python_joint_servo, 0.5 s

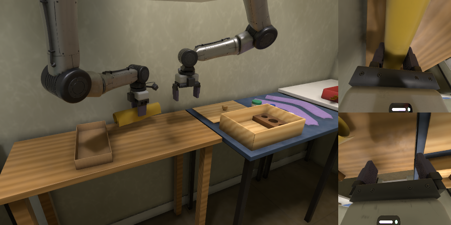R joints 20 47 -79 121 29 -78 77, 237 -190 895, 0 0 -100, -3 -100 0, 94. L joints 7 11 -56 93 10 -88 -23, 299 20 834, 3 3 -100, -98 -19 -3, 44. Torso joints 559. Base. Camera -525 254 1203, 83 -39 -41, -43 -91 0
right.servo_j([0.354, 0.826, -1.375, 2.104, 0.507, -1.365, 1.338])
right.gripper.move(0.094)
left.servo_j([0.128, 0.188, -0.979, 1.617, 0.172, -1.539, -0.406])
left.gripper.move(0.044)
torso.move(0.559)
base.move(0.000, 0.000, 0.000)

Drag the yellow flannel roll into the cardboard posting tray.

right.servo_j([0.353, 0.826, -1.375, 2.104, 0.506, -1.366, 1.338])
left.servo_j([-0.022, 0.284, -0.853, 1.766, 0.063, -1.565, -0.126])
left.gripper.move(0.041)
